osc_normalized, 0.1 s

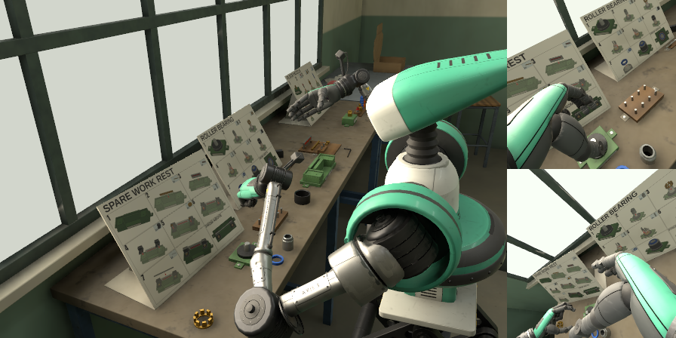R 419 -361 376, 15 96 -25, 92 -23 -32, 96, tips 15 -12 123, 21 106 124, 4 106 125, -13 107 122, -28 104 102. L 444 -66 170, 2 -35 -94, -94 32 -14, 51, tips 15 -14 124, 24 -80 126, 6 -80 125, -10 -40 66, -22 -39 59. Base. Camera -14 896 782, 40 -81 -42, -90 -43 -3

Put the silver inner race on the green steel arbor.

[0.000, 0.000, 0.000, 0.000, 0.000, 0.000, -1.00, 0.000, 0.000, 0.000, 0.000, 0.000, 0.000, 0.000, 0.000, 0.000, 0.000, 0.000, 0.000, 0.000, 0.000, 0.000, -0.074, -0.093, -0.085, 0.065, 0.016, -0.065, -0.07, 0.000, 0.000, 0.000, 0.000, 0.000, 0.000, 0.000, 0.000, 0.000, 0.000, 0.000, 0.000, 0.000, 0.000, 0.000, 0.000, 0.000, 0.000]
